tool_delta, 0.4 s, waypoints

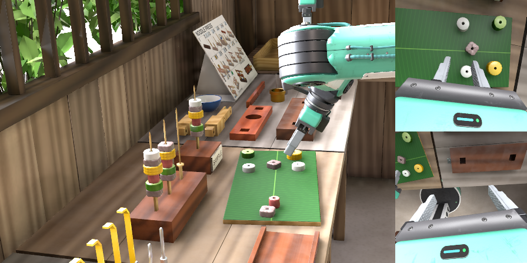R 299 299 1686, 0 100 0, 17 0 99, 110. L 206 526 1385, -47 87 14, 28 0 96, 44. Camera 608, -2 32 95, 100 6 0

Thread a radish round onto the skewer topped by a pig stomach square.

R500499500 L476522508500500500500
